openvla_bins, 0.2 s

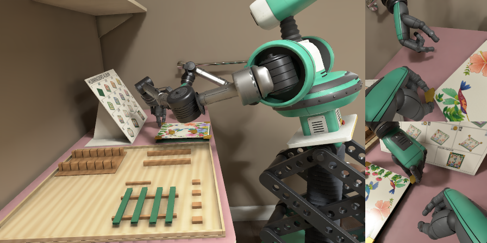R 12 -53 1468, 36 89 -28, -91 40 10, 5, tips 15 32 125, 16 61 126, 6 44 74, -10 40 66, -22 39 60. L -96 5 1400, 8 95 31, -30 31 -90, 11, tips 13 -29 124, 16 -65 125, 7 -45 63, -10 -43 56, -22 -42 51. Base. Camera 385, -7 -96 -26

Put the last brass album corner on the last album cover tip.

128 128 128 128 128 128 15 128 128 128 128 128 128 128 128 128 128 128 128 128 128 128 130 129 126 128 128 128 0 129 128 128 128 128 128 128 128 128 128 128 128 128 128 128 128 128 128
